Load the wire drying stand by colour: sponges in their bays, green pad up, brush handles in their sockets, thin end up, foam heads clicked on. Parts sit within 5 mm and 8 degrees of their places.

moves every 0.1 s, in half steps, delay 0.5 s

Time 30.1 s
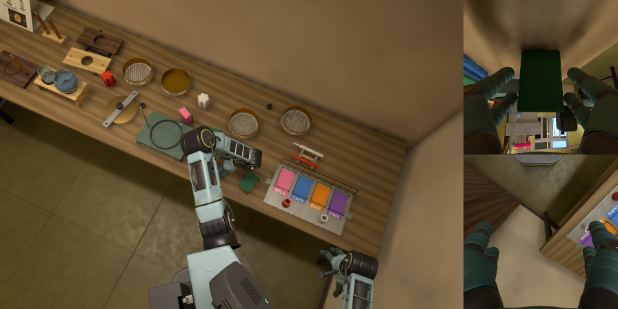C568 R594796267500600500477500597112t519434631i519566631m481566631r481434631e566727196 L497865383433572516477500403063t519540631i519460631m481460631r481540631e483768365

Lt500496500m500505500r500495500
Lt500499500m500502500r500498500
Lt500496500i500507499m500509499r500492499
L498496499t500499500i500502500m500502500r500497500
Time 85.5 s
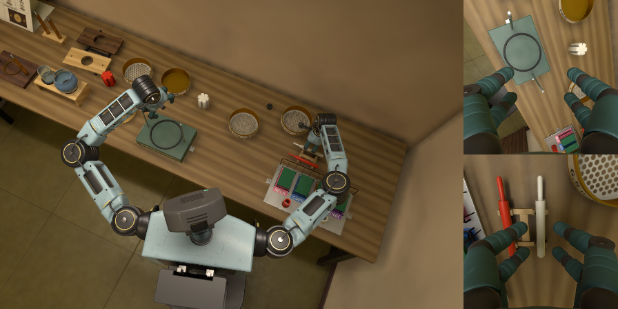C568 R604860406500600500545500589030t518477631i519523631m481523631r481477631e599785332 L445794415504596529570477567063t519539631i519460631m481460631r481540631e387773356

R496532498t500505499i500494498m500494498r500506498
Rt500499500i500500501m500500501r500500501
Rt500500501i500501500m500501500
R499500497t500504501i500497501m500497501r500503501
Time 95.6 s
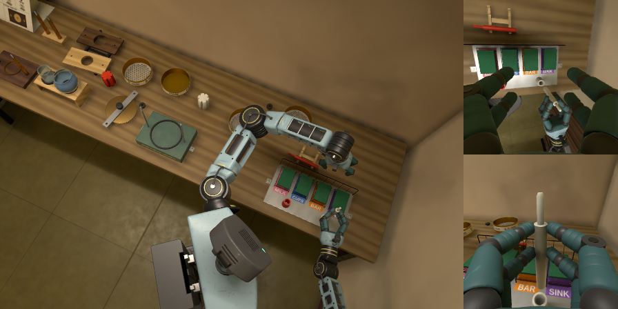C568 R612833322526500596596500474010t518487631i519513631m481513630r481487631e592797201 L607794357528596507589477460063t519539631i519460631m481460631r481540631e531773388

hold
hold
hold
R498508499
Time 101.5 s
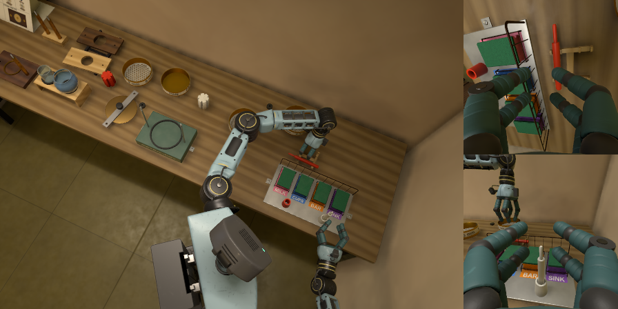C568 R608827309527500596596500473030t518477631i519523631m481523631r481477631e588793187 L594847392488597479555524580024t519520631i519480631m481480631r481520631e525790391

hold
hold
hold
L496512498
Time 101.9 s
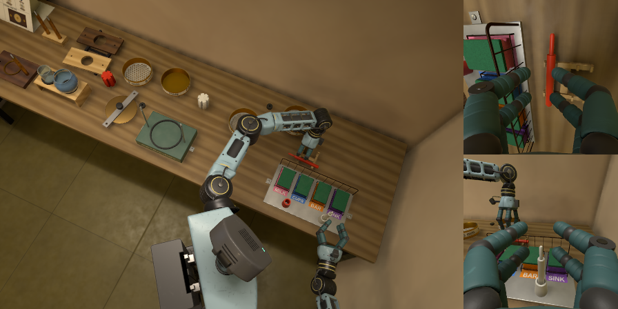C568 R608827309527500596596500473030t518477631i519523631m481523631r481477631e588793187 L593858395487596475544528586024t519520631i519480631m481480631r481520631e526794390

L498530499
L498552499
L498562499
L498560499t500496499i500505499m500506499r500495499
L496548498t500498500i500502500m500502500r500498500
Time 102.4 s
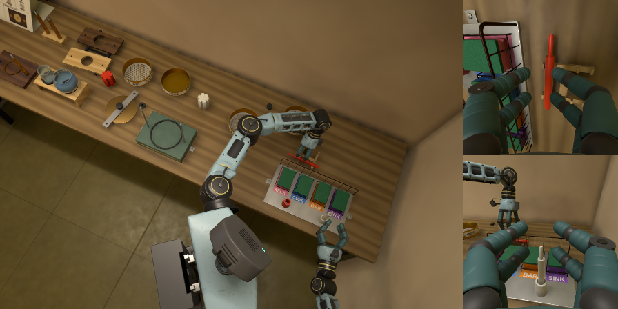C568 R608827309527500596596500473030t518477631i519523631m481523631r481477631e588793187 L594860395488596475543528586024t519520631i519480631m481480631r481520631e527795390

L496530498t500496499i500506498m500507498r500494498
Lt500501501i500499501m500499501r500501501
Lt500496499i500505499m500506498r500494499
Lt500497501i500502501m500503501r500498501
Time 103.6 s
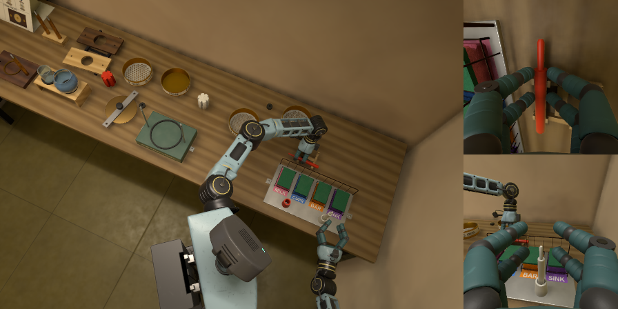C568 R608827309527500596596500473030t518477631i519523631m481523631r481477631e588793187 L593873395488596475543528586014t519515632i519485631m481485631r481515631e529800387

L498448499
L498430499
L496414498
L497406497
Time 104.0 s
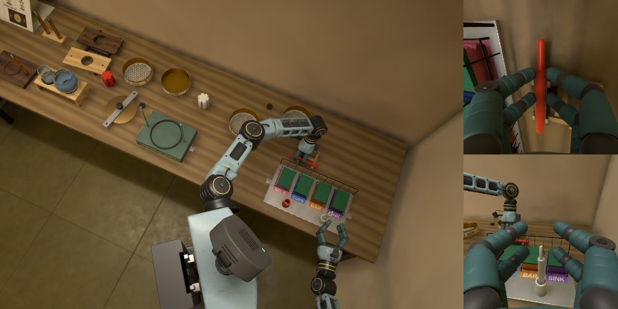C568 R608827309527500596596500473030t518477631i519523631m481523631r481477631e588794187 L593873395488596475543528586010t519513630i519487630m481487630r481513630e529800387

L497404497
L499404497e499462506
L499414497
L497428497
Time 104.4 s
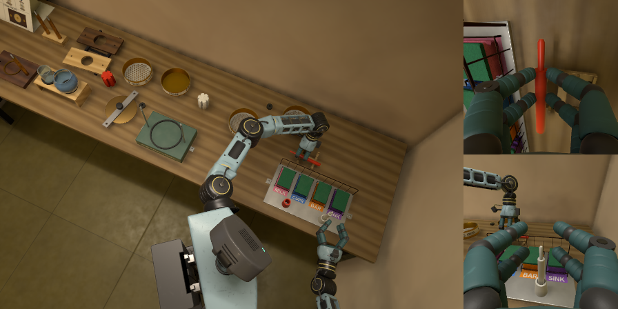C568 R608827309527500596596500473030t518477631i519523631m481523631r481477631e588793187 L593865396488596476543527586010t519513630i519487630m481487630r481513630e527798389

L497452497
hold
hold
hold
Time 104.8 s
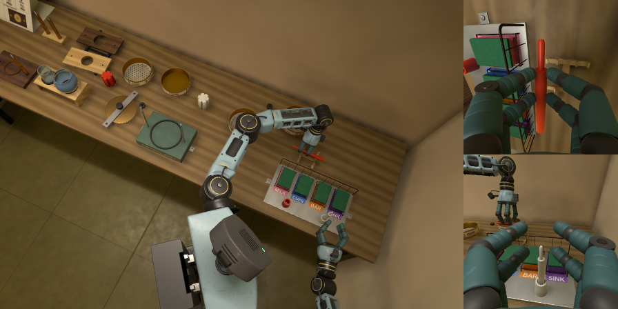C568 R608827309527500596596500473030t518477631i519523631m481523631r481477631e588794187 L593849395488596476543527586010t519513630i519487630m481487630r481513630e525792391

hold
L496498494497496503500
L495496491493490506500
L492496483488484512500
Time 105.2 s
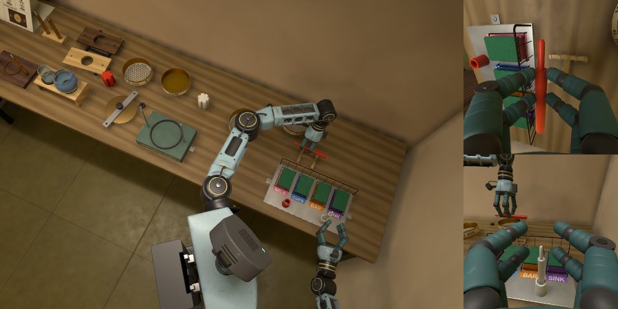C568 R608827309527500596596500473030t518477631i519523631m481523631r481477631e588794187 L593842395488596476543527586010t519513630i519487630m481487630r481513630e525788391

L490494478483478517500
L488494474480474519500
L488492473478470523500
L487492470476468522500
L486492469476468524500m500517492r500485494
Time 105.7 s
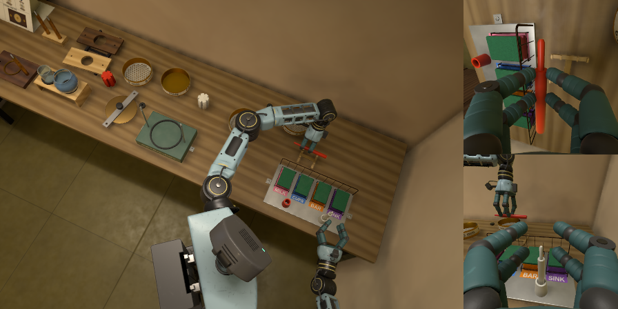C568 R608827309527500596596500473030t518477631i519523631m481523631r481477631e588794187 L593842395487596474541529586010t519513630i519487630m481487630r481513630e525789391

L486494469476466524500
L486494469476468524500
L486494469476468524500
L484494468476468524500
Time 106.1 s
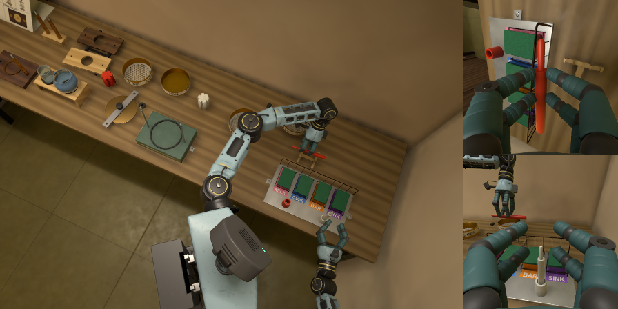C568 R608827309527500596596500473030t518477631i519523631m481523631r481477631e588794187 L592841391482591462526542587010t519513630i519487630m481487630r481513630e528789390

L484492468476466524500
L484492468476468524500
L484492468475468526500
L484492468473468525500
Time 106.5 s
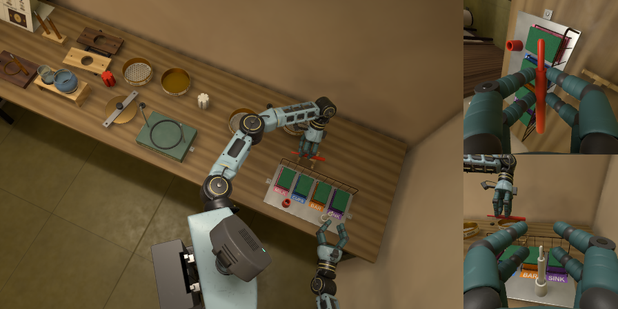C568 R608827309527500596596500473030t518477631i519523631m481523631r481477631e588794187 L590840386479581446503556583010t519513630i519487630m481488630r481513630e529791389

L484494468474466523500
L484494468476466524500
L484494468476466524500
L484492468476468524500
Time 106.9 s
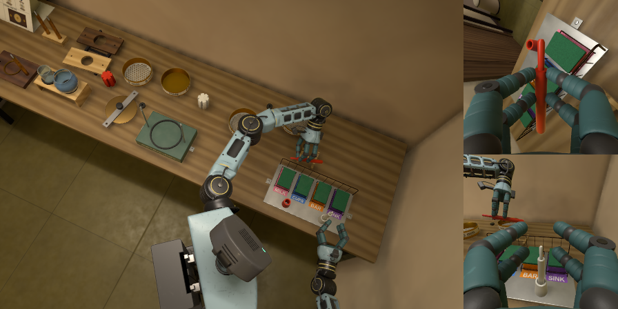C568 R608827309527500596596500473030t518477631i519523631m481523631r481477631e588794187 L588839381480570431479565573010t519513630i519487630m481488630r481513630e527794390

L484492468474468523500
L484494468474468523500
L484494468476466524500
L482494467476466524500
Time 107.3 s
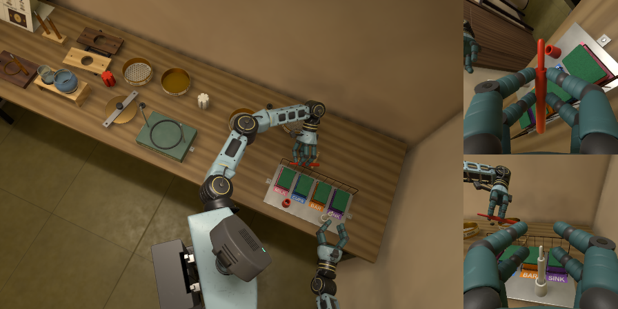C568 R608827309527500596596500473030t518477631i519523631m481523631r481477631e588794187 L585838376486557419457570557010t519513630i519487630m481488630r481513630e523796391

L482492467476466524500
L482492467474468523500
L484494468474468523500
L484494468476468524500
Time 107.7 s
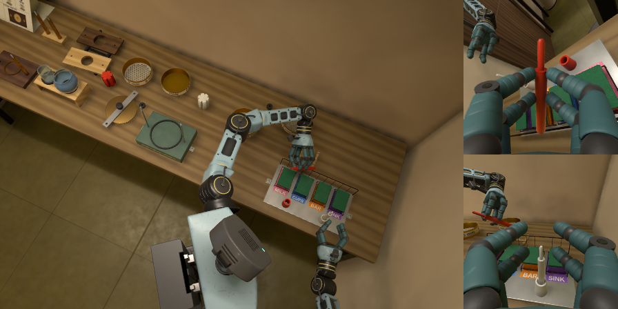C568 R608827309527500596596500473030t518477631i519523631m481523631r481477631e588794187 L583836370495543410439570537010t519513630i519487630m481488630r481513630e516797393

L482494467476468524500
L483494466476466524500
L483494466476466524500
L483494466476468524500
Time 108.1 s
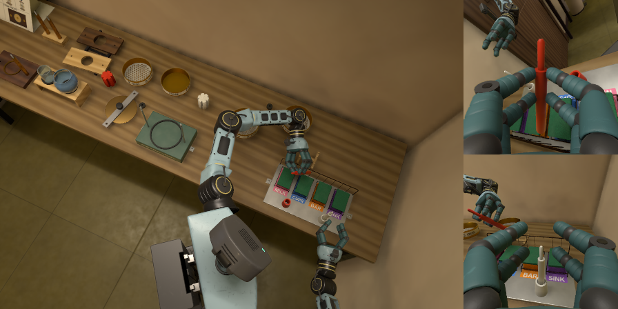C568 R608827309527500596596500473030t518477631i519523631m481523631r481477631e588794187 L581835365508530405425564514010t519513630i519487630m481488630r481513630e506797395

L482494467476468524500
L482496467476468524500
L482498467476466524500
L483500466476466524500
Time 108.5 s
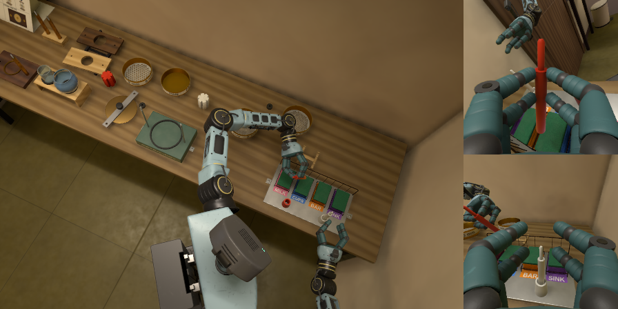C568 R608827309527500596596500473030t518477631i519523631m481523631r481477631e588794187 L579834360522518404416554491010t519513630i519487630m481488630r481513630e498794396

L483502466476468524500
L483504466476468524500
L484506468476470522500
L485512471480472519500
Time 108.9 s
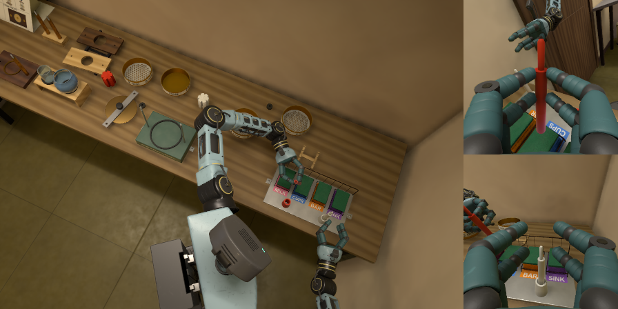C568 R608827309527500596596500473030t518477631i519523631m481523631r481477631e588794187 L577833355538509408414539468010t519513630i519487630m481488630r481513630e490790397

L487518472481476518500
L488526474483478517500
L490534480488484512500m500518491r500485494
L493538486492490507500
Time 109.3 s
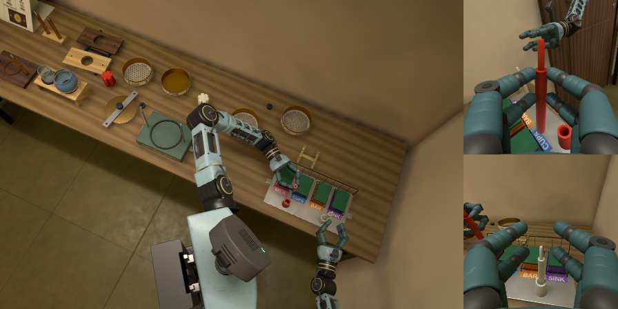C568 R608827309527500596596500473030t518477631i519523631m481523631r481477631e588794187 L575833349554503416418521448010t519513630i519487630m481488630r481513630e484785396

L497528492
L497514497499498502500
hold
hold
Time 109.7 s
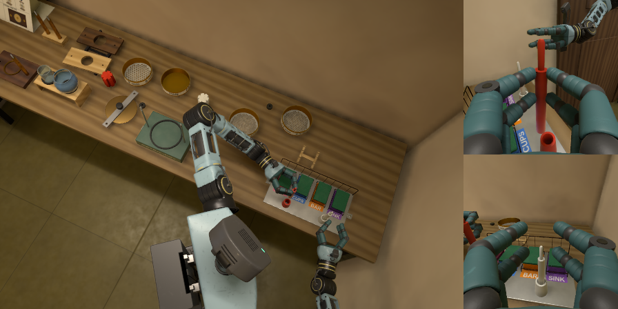C568 R608827309527500596596500473030t518477631i519523631m481523631r481477631e588794187 L573836345566500425425506434010t519513630i519487630m481488630r481513630e482783395

hold
hold
L501510498
L502520496
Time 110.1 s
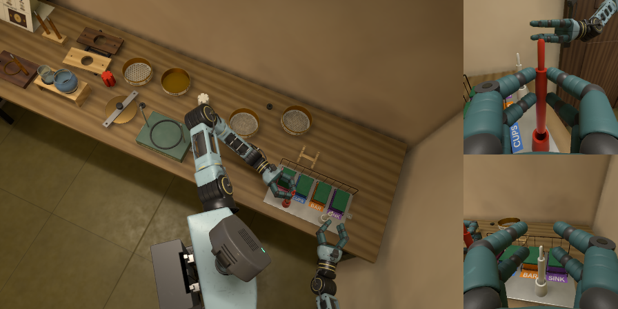C568 R608827309527500596596500473030t518477631i519523631m481523631r481477631e588794187 L573841344569500428428501431010t519513630i519487630m481488630r481514630e483786396

L502530496
L501534498
L499538497
L498542499
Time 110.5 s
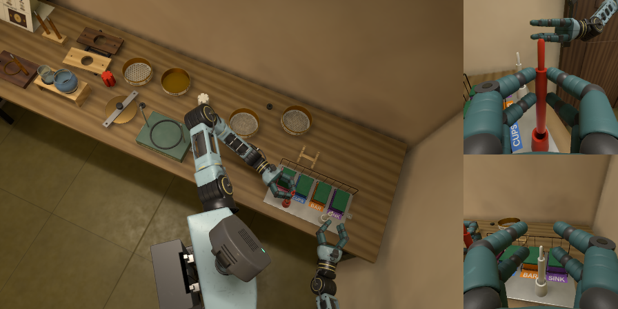C568 R608827309527500596596500473030t518477631i519523631m481523631r481477631e588794187 L572841344570500428428500430010t519513630i519487630m481488630r481514630e483785396

L498546499
L499544497
L499530497
hold
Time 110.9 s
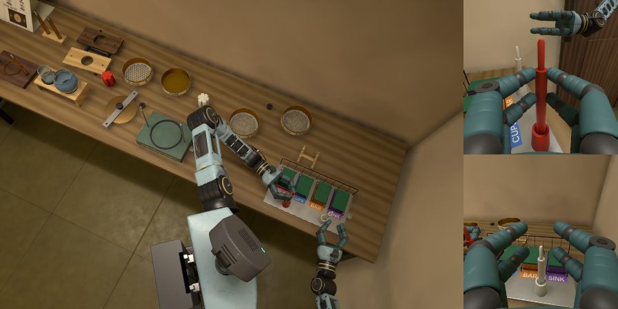C568 R608827309527500596596500473030t518477631i519523631m481523631r481477631e588794187 L573846344570500428428500430010t519513630i519487630m481488630r481514630e485788396

hold
hold
hold
Lt500493497i500512495m500513494r500489496
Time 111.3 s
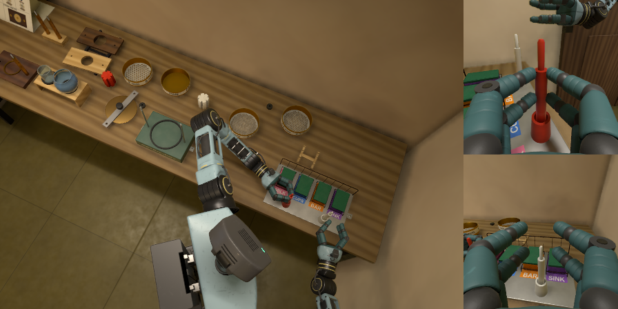C568 R608827309527500596596500473030t518477631i519523631m481523631r481477631e588794187 L573854344569500428428500431010t519513630i519487630m481488630r481514630e488794396

Lt500497499i500504499m500505498r500496499
Lt500501500i500499500m500499500r500501500
Lt500503500i500497500m500497500r500503500
L498502499t500505500i500495500m500495500r500505500
Lt500508500i500492500m500491500r500508500
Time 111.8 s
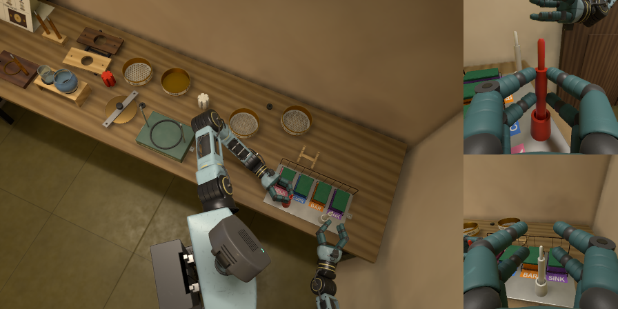C568 R608827309527500596596500473030t518477631i519523631m481523631r481477631e588794187 L573854344570500428428501430011t519514630i519487630m481487630r481514631e489795396

Li500493501m500493501r500506500
Lm500495501
Lt500501501
hold
Li500499500
hold
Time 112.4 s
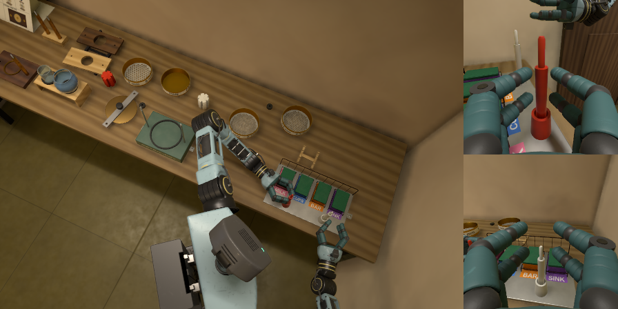C568 R608827309527500596596500473030t518477631i519523631m481523631r481477631e588794187 L573855344570500428428500430024t519521630i519481630m481481630r481520631e489795396

hold
L490490507
L482478516
L473458525
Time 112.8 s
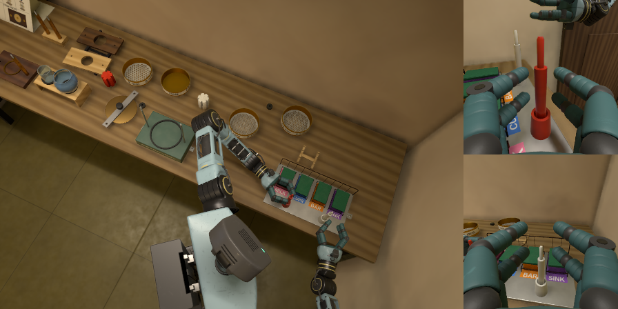C568 R608827309527500596596500473030t518477631i519523631m481523631r481477631e588794187 L573855344570500428428500430029t519523631i519478631m481478631r481523631e489795396

L468438531
L464416534
L465402532
L469400528e448424483
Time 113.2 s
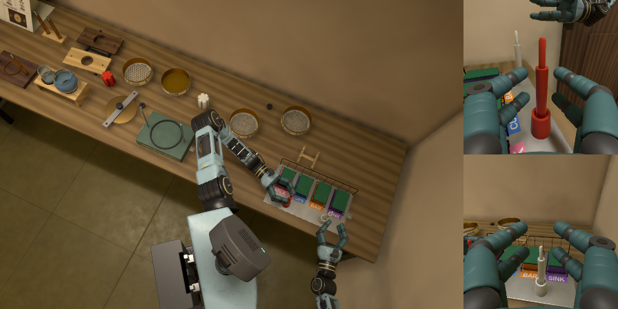C568 R608827309527500596596500473030t518477631i519523631m481523631r481477631e588794187 L572854344570500428428500430029t519523631i519477631m481478631r481523631e488794396

L475408521
L479428517499500497500
L484446510
L490468507
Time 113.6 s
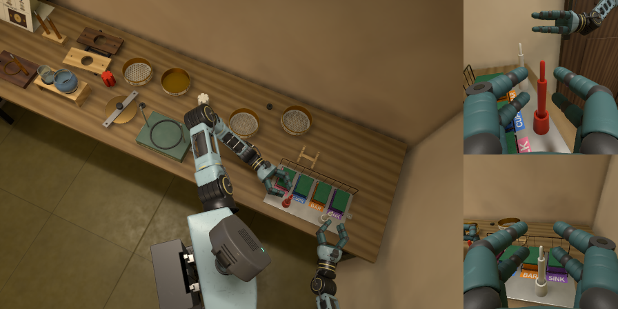C568 R608827309527500596596500473030t518477631i519523631m481523631r481477631e588794187 L567844350570501428428500430029t519523631i519477631m481478631r481523631e483785396

L495484502
hold
hold
hold
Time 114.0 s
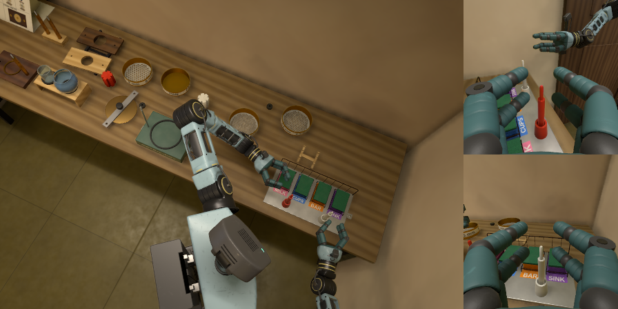C568 R608827309527500596596500473030t518477631i519523631m481523631r481477631e588794187 L563830354570501429429501430029t519523631i519477631m481478631r481523631e475773393

B499500500
B490501500
B477501501
B466502502
B465502502
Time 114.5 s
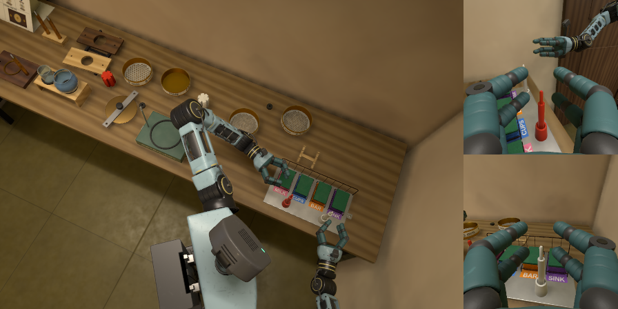C568 R608827309527500596596500473030t518477631i519523631m481523631r481477631e588794187 L562827355570500428428501430029t519523631i519477631m481478631r481523631e473770391

B475501501
B490500500
hold
hold
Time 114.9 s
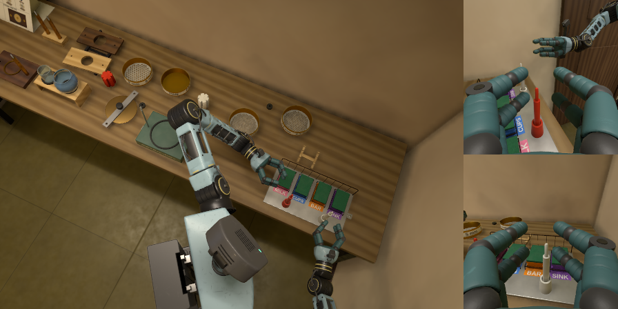C568 R603828308527500596596500473030t518477631i519523631m481523631r481477631e584794186 L557828354570500428428501430029t519523631i519477631m481478631r481523631e468770390

hold
hold
hold
hold
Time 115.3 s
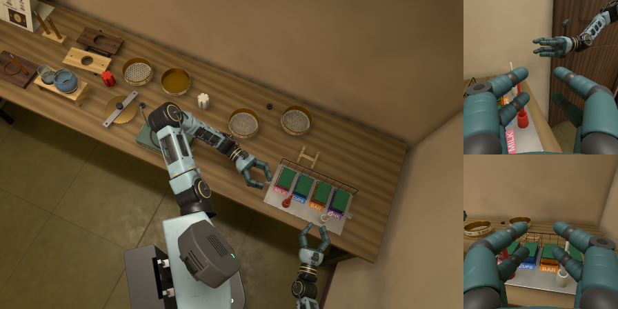C568 R591826306527499596596499473030t518477631i519523631m481523631r481477631e574794185 L546827352570499429429501430029t519523631i519477631m481478631r481523631e457770388

hold
L501500498530500470500t500503500i500497500m500496500r500503500
L499498497559500439500t500510500i500490500m500489500r500510500
L496498498581500416500m500490500r500510500
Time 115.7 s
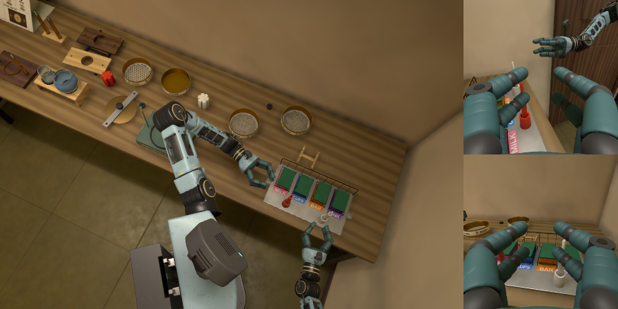C568 R593827307527500596596500473030t518477631i519523631m481523631r481477631e574794185 L547827352570500429429501430029t519523631i519477631m481478631r481523631e458770388

L495498502584500413500
L486502520571506438500
L474506541553512467500
L461508566543518489500
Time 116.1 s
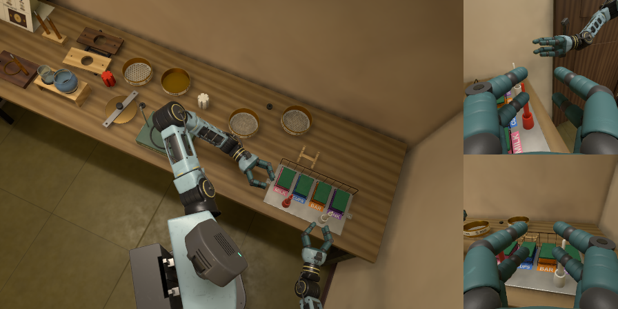C568 R594827307527500596596500473030t518477631i519523631m481523631r481477631e574794185 L548827352570500429429512430033t519524631i519476631m481476631r481524631e458770388

L451510581538522500500
L448510588538524504500
L446512592540526505500e497490497
L446512592540526505500
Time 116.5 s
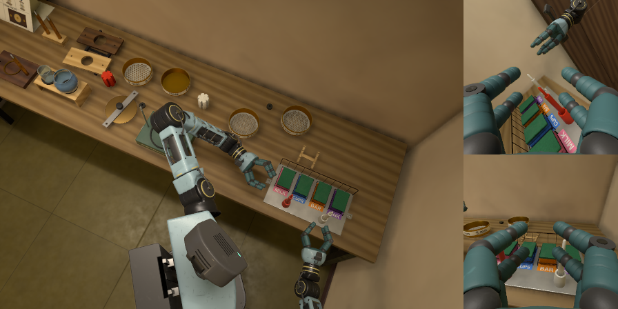C568 R593827307527500596596500473030t518477631i519523631m481523631r481477631e574794185 L546827354569502428446567449049t519533631i519468631m481468631r481532631e456771388

L446512592541524506500
L446512592541524506500
L446512592541524506500
L446512592540524505500
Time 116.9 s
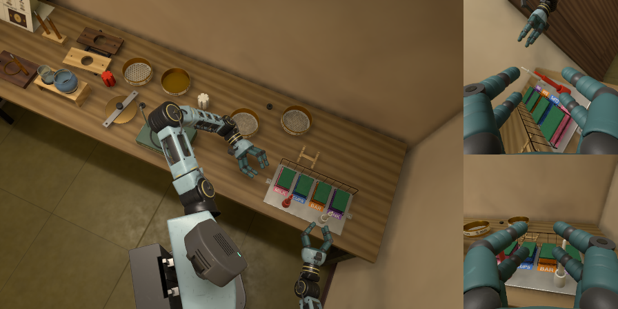C568 R593827307527500596596500473030t518477631i519523631m481523631r481477631e574794185 L539830367560518422442576472049t519533631i519468631m481467631r481533631e455767387

L446512592539524507500
L445512591539524507500
L445512589541524506500
L445512589541526506500
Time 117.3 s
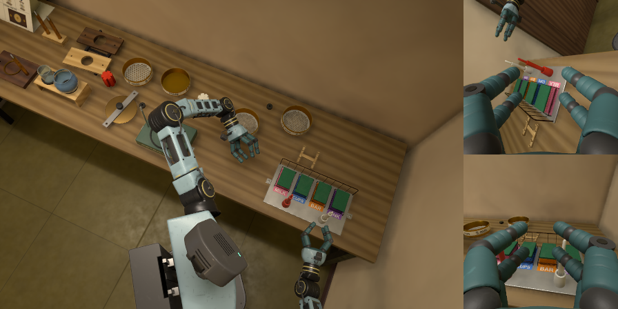C568 R593827307527500596596500473030t518477631i519523631m481523631r481477631e574794185 L530832383548538421438578499049t519533631i519467631m481467631r481533631e455766386

L445512589541526506500
L445512589541524506500
L445512589541524506500
L447512590541524506500e510518507
